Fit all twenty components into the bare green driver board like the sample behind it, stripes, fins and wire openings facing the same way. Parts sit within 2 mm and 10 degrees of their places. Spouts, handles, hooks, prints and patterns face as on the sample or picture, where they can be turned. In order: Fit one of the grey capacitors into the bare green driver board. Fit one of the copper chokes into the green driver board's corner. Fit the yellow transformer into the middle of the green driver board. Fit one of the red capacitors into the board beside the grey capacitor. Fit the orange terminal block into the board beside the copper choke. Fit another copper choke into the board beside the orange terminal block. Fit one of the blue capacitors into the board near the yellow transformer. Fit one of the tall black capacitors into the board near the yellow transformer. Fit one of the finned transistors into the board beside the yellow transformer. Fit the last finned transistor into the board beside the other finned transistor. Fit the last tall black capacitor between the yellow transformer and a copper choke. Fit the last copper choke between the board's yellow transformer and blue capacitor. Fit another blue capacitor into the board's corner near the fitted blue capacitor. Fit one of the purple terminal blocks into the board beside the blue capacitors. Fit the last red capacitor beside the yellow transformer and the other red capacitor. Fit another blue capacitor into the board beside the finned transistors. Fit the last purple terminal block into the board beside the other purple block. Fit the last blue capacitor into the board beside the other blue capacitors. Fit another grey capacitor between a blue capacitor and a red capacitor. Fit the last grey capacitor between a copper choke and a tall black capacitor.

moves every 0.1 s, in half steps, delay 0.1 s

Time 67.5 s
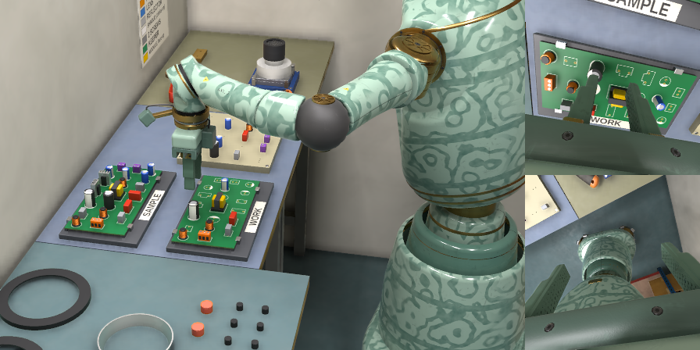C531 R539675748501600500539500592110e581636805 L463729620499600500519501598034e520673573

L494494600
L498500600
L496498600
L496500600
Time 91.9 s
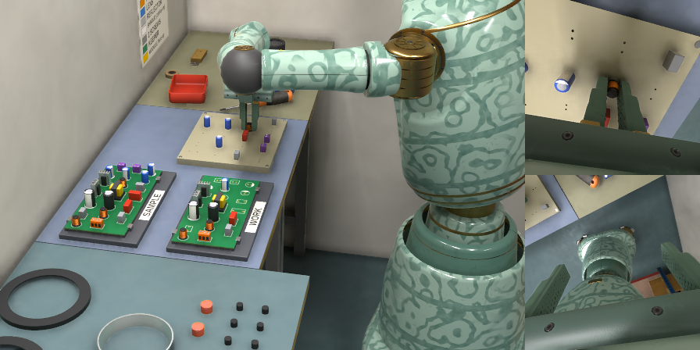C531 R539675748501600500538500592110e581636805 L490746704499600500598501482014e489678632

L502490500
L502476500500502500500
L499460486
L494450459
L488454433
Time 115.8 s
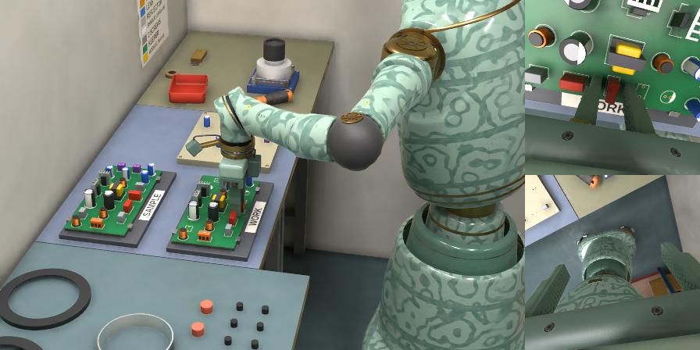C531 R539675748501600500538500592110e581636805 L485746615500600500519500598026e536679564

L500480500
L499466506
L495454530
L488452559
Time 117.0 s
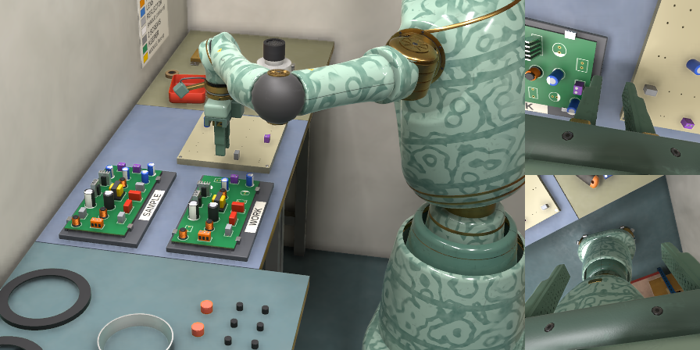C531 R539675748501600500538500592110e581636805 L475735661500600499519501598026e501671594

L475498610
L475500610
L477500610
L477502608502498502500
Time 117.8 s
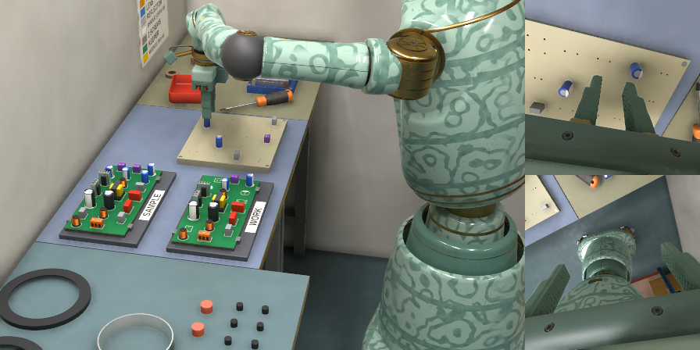C531 R539675748501600500538500592110e581636805 L466737705500600499518501598026e489671636

L493522531
L494520516
hold
L500502500
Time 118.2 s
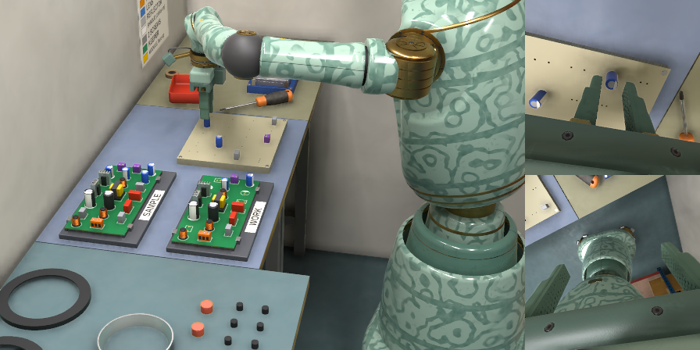C531 R539675748501600500538500592110e581636805 L464740709499600500518500598026e489674641

hold
hold
L500512498500502500500
L500522498
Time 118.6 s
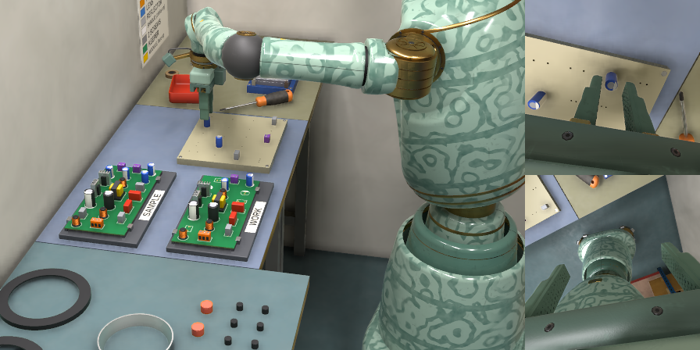C531 R539675748501600500538500592110e581636805 L465741709499600500519500598026e489675641

L500524500500502500500
L500518500
L502510500
hold
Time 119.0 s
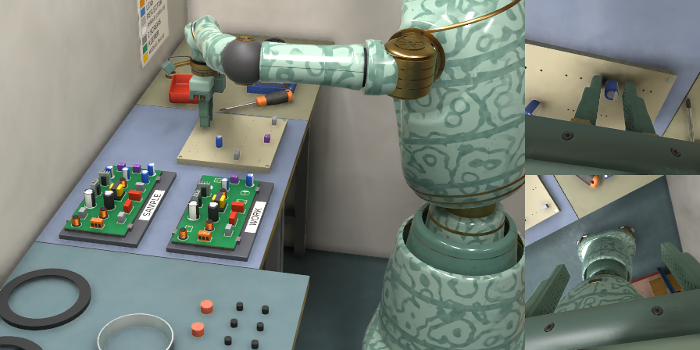C531 R539675748501600500538500592110e581636805 L464746709499600500520500598026e489677641

hold
L500498500500500500474
hold
hold
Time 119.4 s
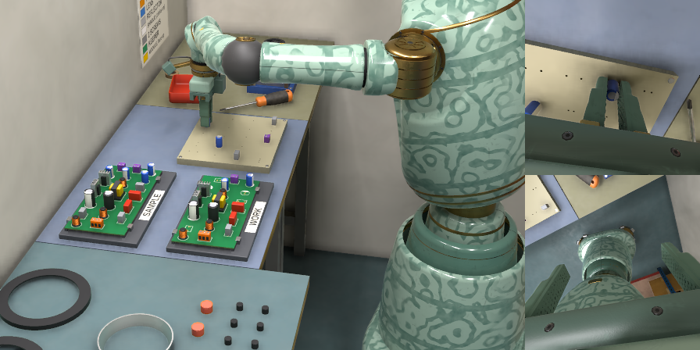C531 R539675748501600500538500592110e581636805 L464746709499600500520500598014e489677642

L502498500
L502496500
L502482500
L503466494500504500500
L503448470502516500500
L506448436500530500500
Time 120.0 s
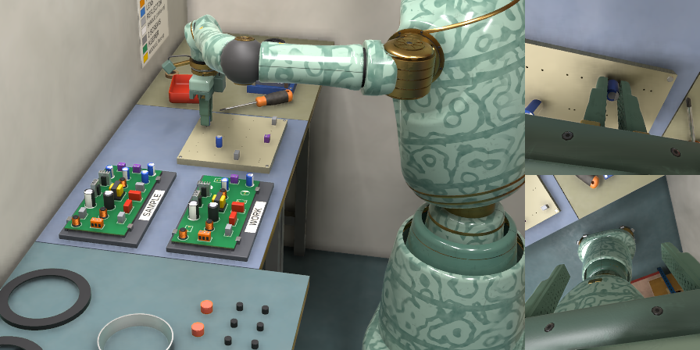C531 R539675748501600500538500592110e581636805 L465742708499600500523500597014e489674638

L507470410500544500500
L506486398498554498500
L508494392498558498500
L509498388498560500500
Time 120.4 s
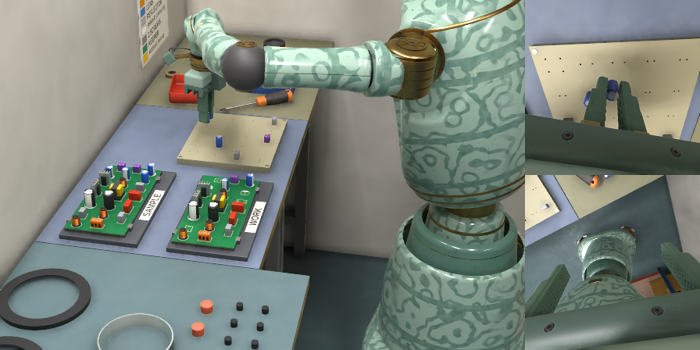C531 R539675748501600500538500592110e581636805 L466735689499600501554500584014e491674617

L509500388498560500500
L509502388498560500500
L509502388498560500500
L509502390498560500500
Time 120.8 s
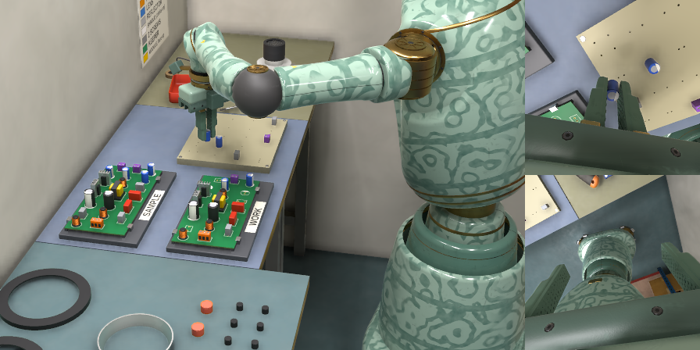C531 R539675748501600500538500592110e581636805 L467735666499600501585501553014e499677596

L508504398498560498500
L507506408498558498500
L507508426498558500500
L506510442500558500500
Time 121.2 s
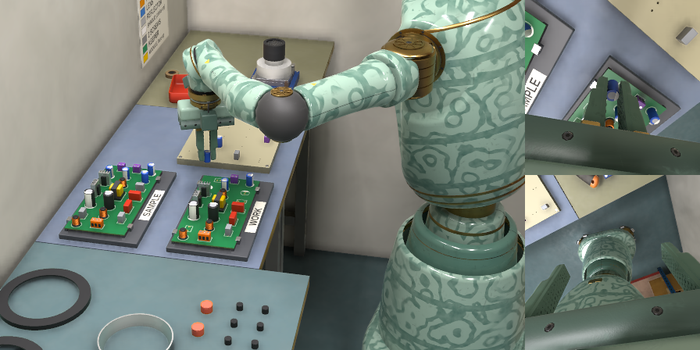C531 R539675748501600500538500592110e581636805 L469736645500600500599500512014e510679582

L504510462500548500500
L502510478498534500500
L501506490498518502500
hold
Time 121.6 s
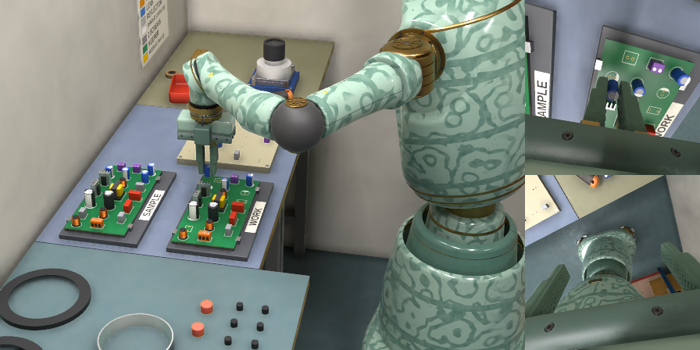C531 R539675748501600500538500592110e581636805 L469738638500600500598500480014e513680579

hold
L502514500
L502528500
L500528500
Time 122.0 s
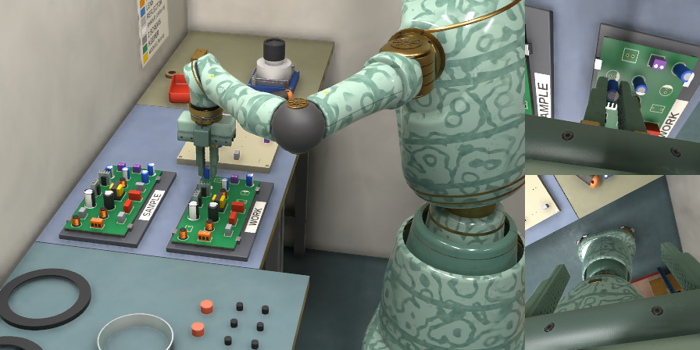C531 R539675748501600500538500592110e581636805 L469741638499600500598501480014e513681579

L500518500502500500500
L502512500
L502510500
hold
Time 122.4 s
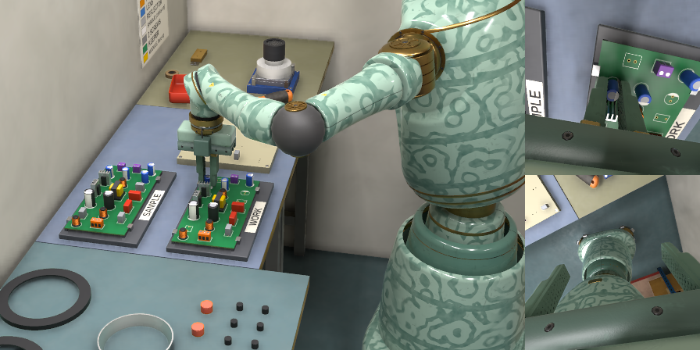C531 R539675748501600500538500592110e581636805 L469745638499600500598501480014e513682579

hold
hold
L500502500500500500510
L500500500
L500498500
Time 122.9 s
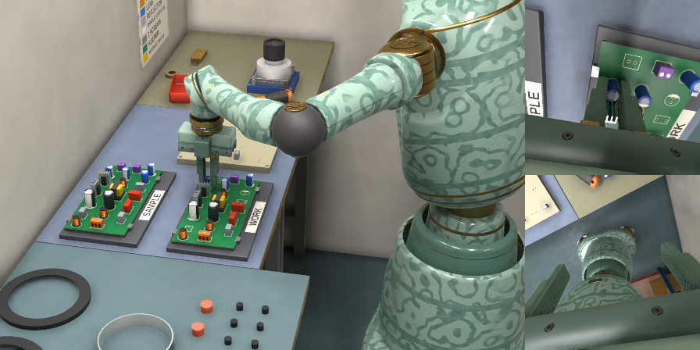C531 R539675748501600500538500592110e581636805 L469745638500600500598501480024e513682579

L502490500
L502478500
L504468504e498484502
L519464530
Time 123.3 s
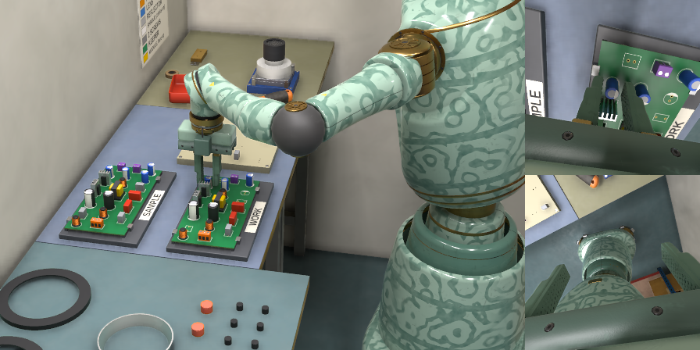C531 R539675748501600500538500592110e581636805 L469742638499600500598501480024e513680579

L537466558
L548480581
L553494592
L557500596
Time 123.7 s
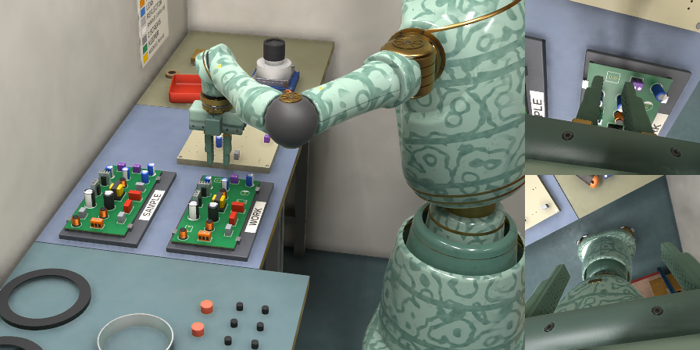C531 R539675748501600500539500592110e581636805 L477737651499600500598501480024e507679586

L559500596500498498500
L559500596
L557500596
L552504589
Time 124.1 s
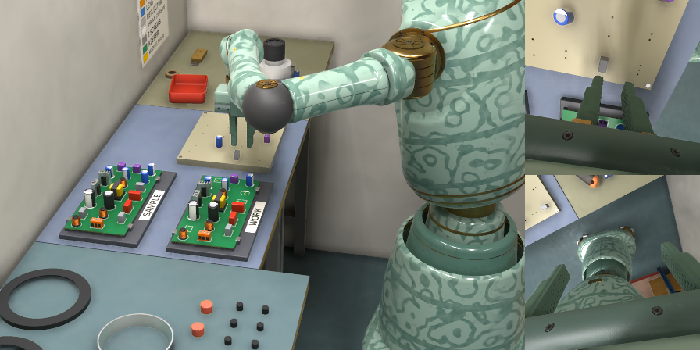C531 R539675748501600500538500592110e581636805 L490737672500600500598500481024e496679602

L547508577502498500500
L538514562
L530518547
L517520530
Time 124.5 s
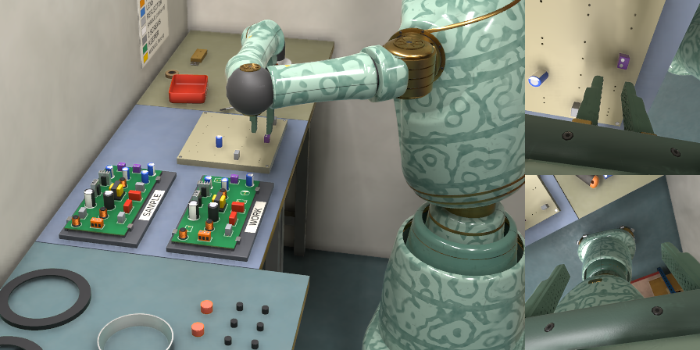C531 R539675748501600500538500592110e581636805 L499739688499600500598501481024e491680616

L509518513
L504512504
hold
hold
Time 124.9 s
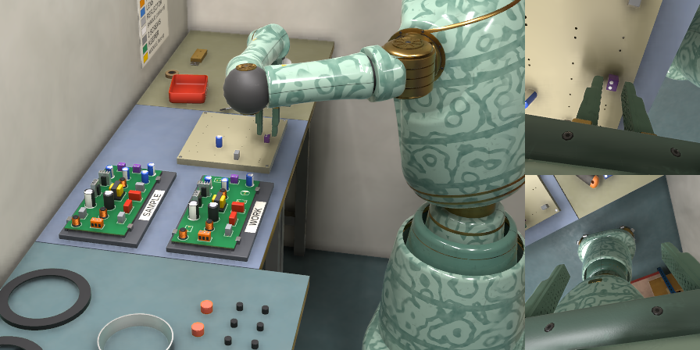C531 R539675748501600500538500592110e581636805 L500743691500600501598500481024e491681618

hold
L500508498500498500500
L500516498
L500516500
